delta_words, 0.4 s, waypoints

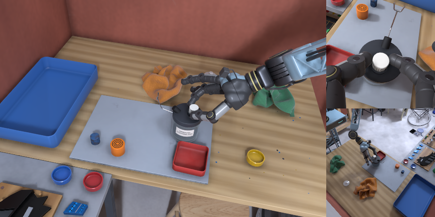R 136 614 647, -80 60 0, -8 -11 99, 26, tips 0 -26 175, 30 94 176, 0 24 178, -30 103 174. Camera 749, 4 69 72, 100 -6 0

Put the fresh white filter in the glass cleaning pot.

R left 3 up 25 near 1 open 19t500489500i500520490m500511500r500513491
